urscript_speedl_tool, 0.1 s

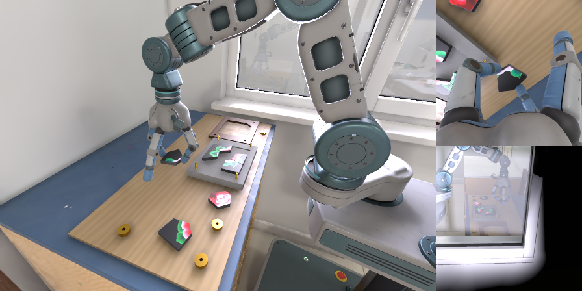R -115 316 470, 0 100 0, -93 0 37, 50, tips 0 -34 157, 110 0 149, 0 34 157, -116 0 145. Base. Camera 393, 2 51 86, 100 -4 0

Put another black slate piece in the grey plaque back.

speedl(in_tool([-0.055, -0.155, -0.014, -0.02, 0.01, -1.93]), a=5)
rq_move(199)
set_thumb([0.000, 0.000, 0.000])
set_index([0.000, 0.000, 0.000])
set_middle([0.000, 0.000, 0.000])
set_ring([0.000, 0.000, 0.000])
set_base([0.000, 0.000, 0.00])
